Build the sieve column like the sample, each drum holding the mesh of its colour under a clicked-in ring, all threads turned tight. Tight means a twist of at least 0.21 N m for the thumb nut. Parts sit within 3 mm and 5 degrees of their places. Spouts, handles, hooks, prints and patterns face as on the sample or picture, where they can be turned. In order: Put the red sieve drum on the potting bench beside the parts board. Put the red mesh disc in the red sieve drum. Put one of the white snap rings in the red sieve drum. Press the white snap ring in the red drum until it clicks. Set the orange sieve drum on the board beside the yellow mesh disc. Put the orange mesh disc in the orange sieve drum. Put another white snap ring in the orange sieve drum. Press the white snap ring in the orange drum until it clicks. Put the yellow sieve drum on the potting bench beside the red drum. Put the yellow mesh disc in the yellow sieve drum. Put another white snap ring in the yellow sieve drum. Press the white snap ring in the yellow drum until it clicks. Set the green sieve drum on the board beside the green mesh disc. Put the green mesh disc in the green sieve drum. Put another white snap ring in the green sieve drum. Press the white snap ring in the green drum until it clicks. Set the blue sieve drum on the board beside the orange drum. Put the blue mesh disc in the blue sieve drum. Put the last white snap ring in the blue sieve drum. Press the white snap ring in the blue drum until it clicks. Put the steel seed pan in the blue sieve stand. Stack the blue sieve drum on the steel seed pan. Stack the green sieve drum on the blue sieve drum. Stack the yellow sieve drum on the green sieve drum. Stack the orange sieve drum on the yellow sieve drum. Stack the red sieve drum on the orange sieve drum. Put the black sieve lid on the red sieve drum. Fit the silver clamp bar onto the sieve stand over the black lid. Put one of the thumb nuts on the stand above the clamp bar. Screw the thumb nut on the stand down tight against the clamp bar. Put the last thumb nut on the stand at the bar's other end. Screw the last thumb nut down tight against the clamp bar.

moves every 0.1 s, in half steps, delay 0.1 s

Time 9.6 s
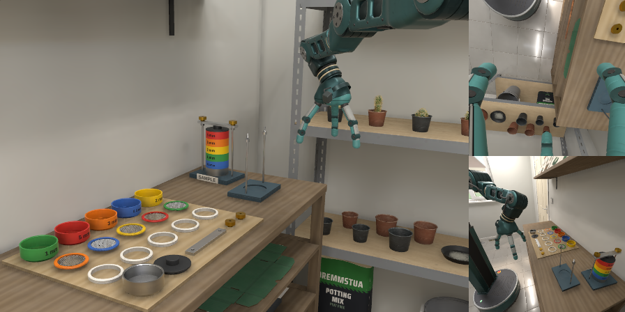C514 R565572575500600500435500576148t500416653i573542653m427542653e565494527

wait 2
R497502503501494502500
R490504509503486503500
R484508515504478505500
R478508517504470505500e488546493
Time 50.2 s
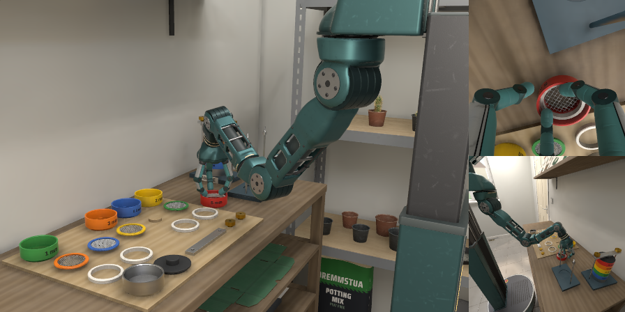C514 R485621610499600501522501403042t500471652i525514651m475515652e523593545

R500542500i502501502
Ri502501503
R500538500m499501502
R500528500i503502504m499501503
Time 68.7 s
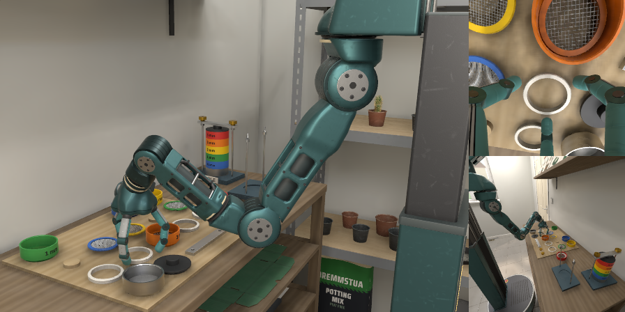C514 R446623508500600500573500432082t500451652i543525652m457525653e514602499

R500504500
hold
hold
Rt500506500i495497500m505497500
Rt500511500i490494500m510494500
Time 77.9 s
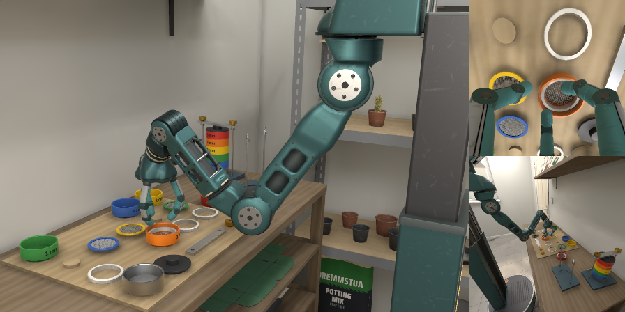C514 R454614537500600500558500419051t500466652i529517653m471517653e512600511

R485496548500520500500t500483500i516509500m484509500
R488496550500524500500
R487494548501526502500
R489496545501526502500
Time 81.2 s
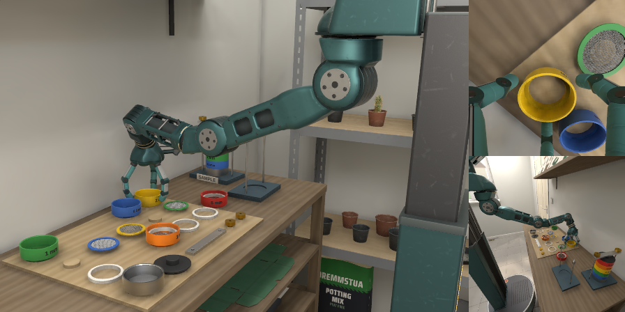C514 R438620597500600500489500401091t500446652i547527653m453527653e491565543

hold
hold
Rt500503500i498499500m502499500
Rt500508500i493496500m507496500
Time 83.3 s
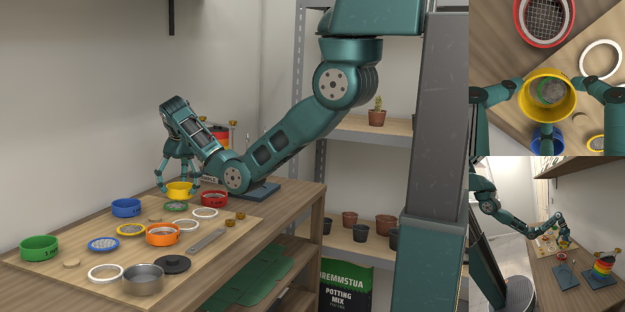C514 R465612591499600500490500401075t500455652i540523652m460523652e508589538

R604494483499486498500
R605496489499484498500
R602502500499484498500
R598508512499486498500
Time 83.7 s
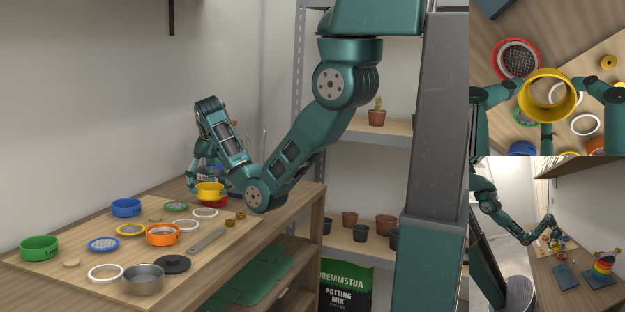C514 R487611587499600501500501400075t500455652i540523652m460523652e521598535

R584518523499488498500
R569528527500492500500
R542538521500496500500
R517544509
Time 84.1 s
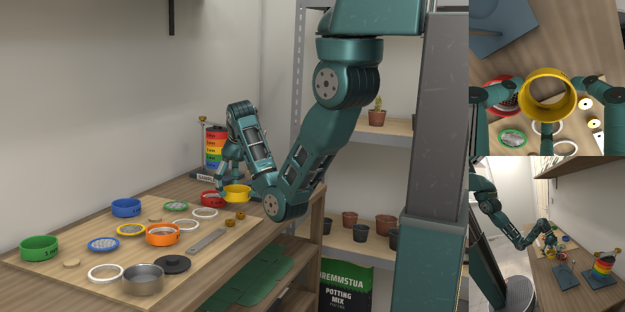C514 R506615591499600501509501400075t500455652i540523652m460523652e535604533

R502538501
R499528498
R498514501500500500500
hold
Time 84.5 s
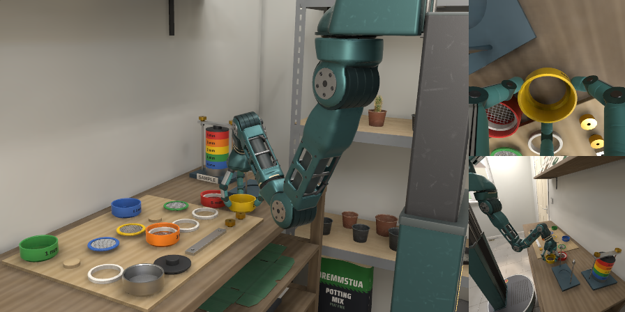C514 R507622592500600500509500400075t500455652i540523652m460523652e537606530

hold
Rt500509499i488493498m513492498
Rt500503500i496498500m504497500
Rt500499500i501500500m499500500
Rt500499500i501501500m499501500
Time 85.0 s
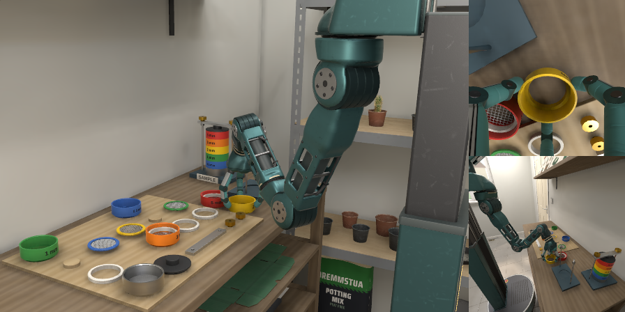C514 R507622592500600501509501400077t500454652i541524652m459524653e537606530

Rt500498500i502501500m499501500
Rt500498500i502501500m498501500
Rt500494500i505503500m495503500
Rt500494500
hold
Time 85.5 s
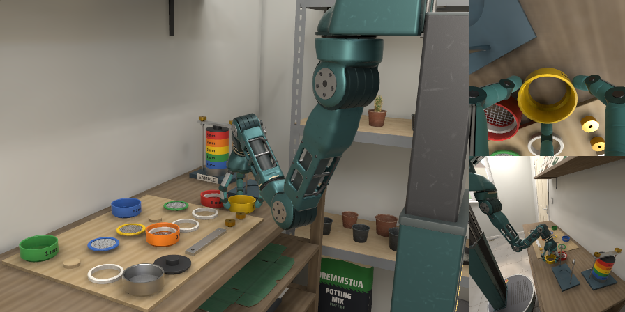C514 R507623592500600500509500400083t500451652i543525652m456525653e537606530

hold
R500496500
R497482497
R491468492
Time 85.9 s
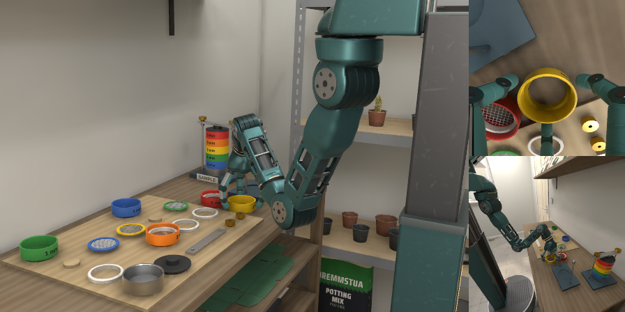C514 R507623592500600500509500400091t500446652i546527652m453527653e537606530

R471464480
R450466465
R430476450
R417486440
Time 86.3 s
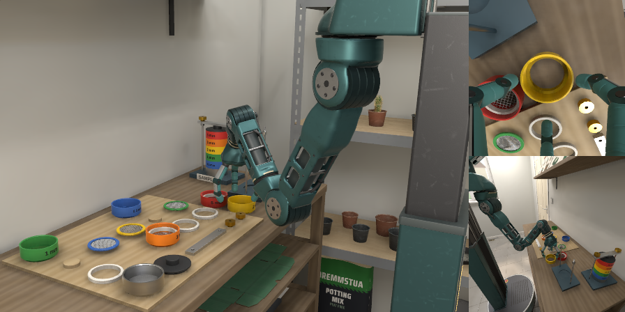C514 R502616588500600500509500400091t500446652i546527652m453527653e532604532

R411494435
R409496436
R409498436
R410502437
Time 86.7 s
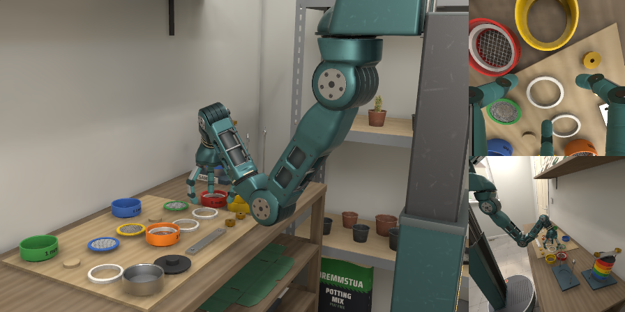C514 R484614575500600501509501400091t500446652i546527652m453527653e522602527

R414504438498494501500
R419506441500488500500
R433506451500476500500
R444506461501466502500
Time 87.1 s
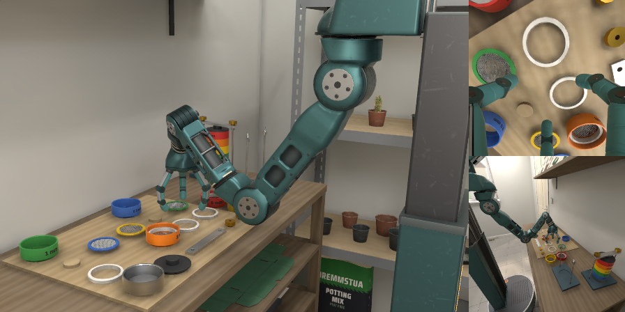C514 R465614562500600500513500401091t500446652i546527652m453527653e513599522

R455504468499462502500
R460504470498462501500
R460504472500462500500
R460504472501462502500
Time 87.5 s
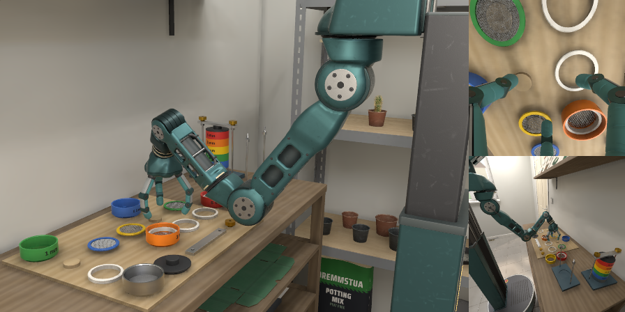C514 R455616554500600500538500408091t500446652i546527652m453527653e510598519

R460504470499462502500
R460504470498462501500
R457504469500462500500
R452504466500464500500
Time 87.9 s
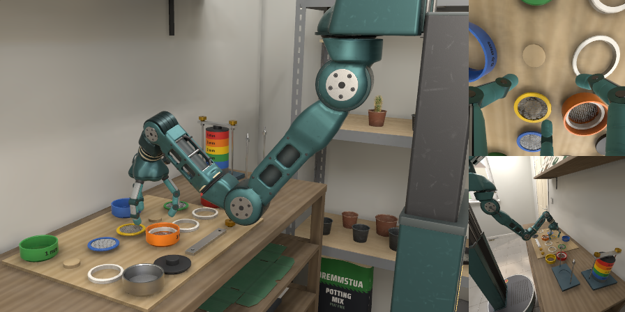C514 R446617548500600500562500421091t500446652i546527652m453527653e508597517

R457504469501474502500
R465504473501486502500
R481502485500494500500
R493500496
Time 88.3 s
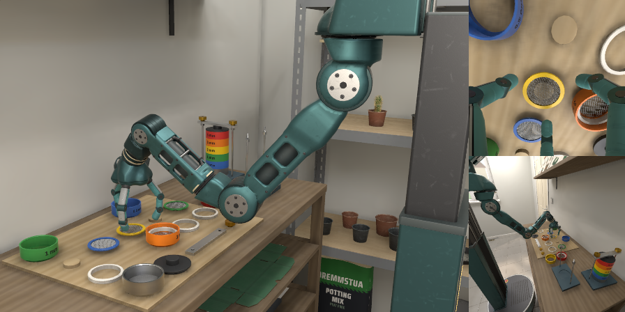C514 R437617542500600501576500435091t500446652i546527652m453527653e505595515

hold
hold
R501512502499494502500t500503500i498499500m502499500
R501526502499490502500i497498500m503498500
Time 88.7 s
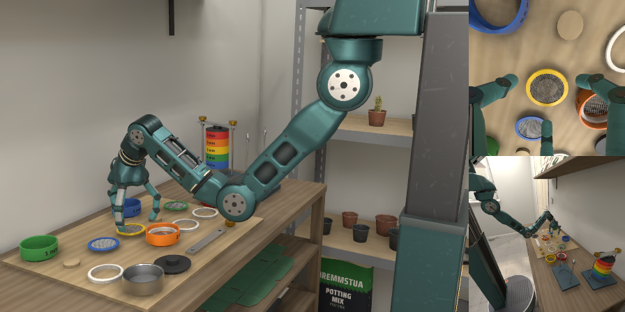C514 R436618542500600500577500436091t500446652i546527652m453527653e505595515

R501532502t500508499i491495499m509495499
R499530502500498500500t500501500i499499500m501499500
R500518500
hold
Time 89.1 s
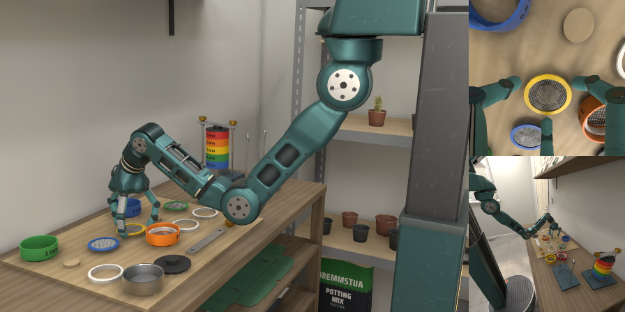C514 R436623542499600500580500439079t500452652i541524652m459524652e507596515

R500500500m499501500
hold
Rt500503500i498499500m502499500
Rt500508500i493496500m507496500
Rt500512500i490494500m510494500
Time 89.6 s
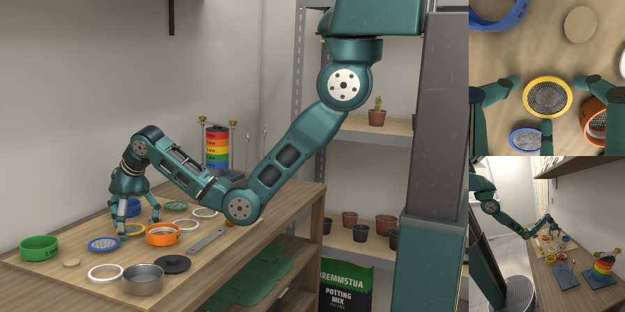C514 R436624542500600500579500439084t500450652i543525652m456525652e507596515

Rt500512500i490494500m510494500
Rt500511500i490494500m510494500
Rt500502499i497498499m504498499
Rt500505498i491495497m509495497
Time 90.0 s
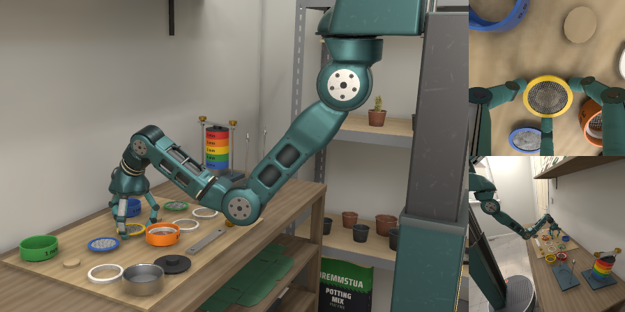C514 R436624542500600500579500439068t500460653i537521653m463522653e507596515

Rt500510497i485492496m515492496
R500498500t500511497m515492496
R502484501
R508466506500502500500
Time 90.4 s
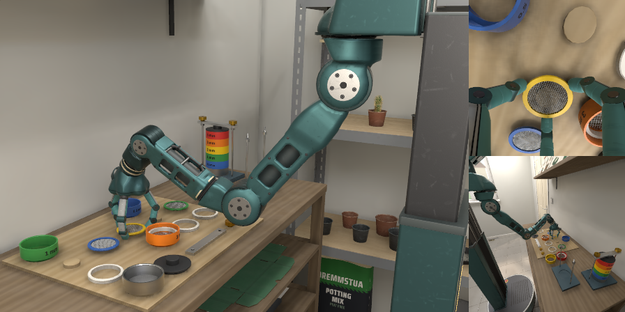C514 R436624542500600500579500439067t500460652i536521652m463521652e507596515

R524458518500512500500m515492496
R543460531500520500500i485492496
R561474544500530500500
R571490549499536498500
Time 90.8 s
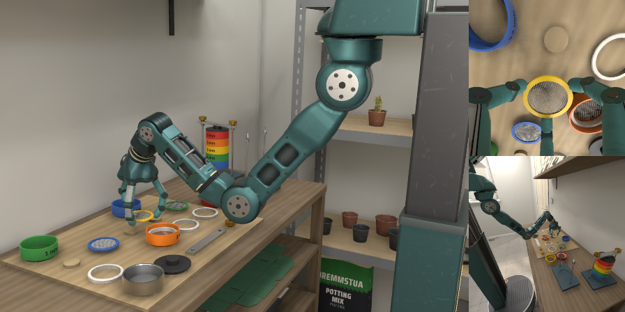C514 R443616546499600500573501432067t500460652i536521652m463521652e507596517

R574500551499538498500
R566500547500538500500
R561500544500538500500
R558500541499538498500
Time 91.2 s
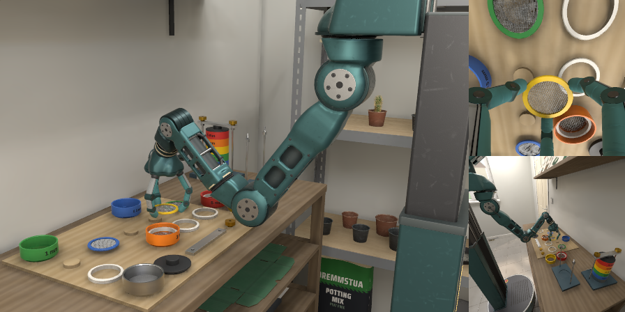C514 R457615557499600500551500414066t500460652i536521652m463521652e513599520

R558500541499538498500
R556498539501538498500
R556500539501538498500
R556500539500538500500
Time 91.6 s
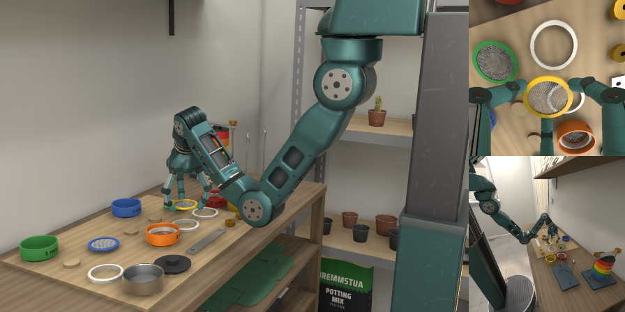C514 R470615565499600500526500403066t500460652i536521652m463521652e517601523

R556500539500538500500
R556500539499538498500
R558498541499538498500
R561498544500538500500
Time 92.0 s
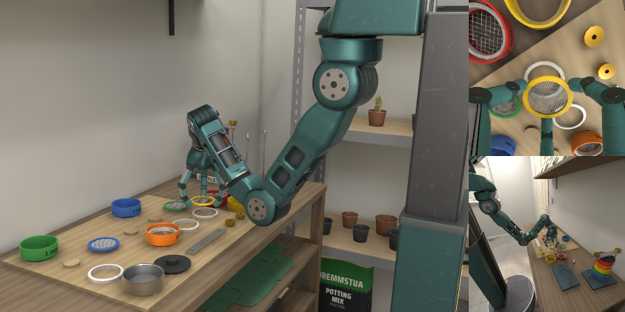C514 R482615573499600499498499400066t500460652i536521652m463521652e521601526

R565498547502538499500
R570500550499538498500
R572500551499534498500i485493496m515493496
R574500551499530498500i485493496m515493496
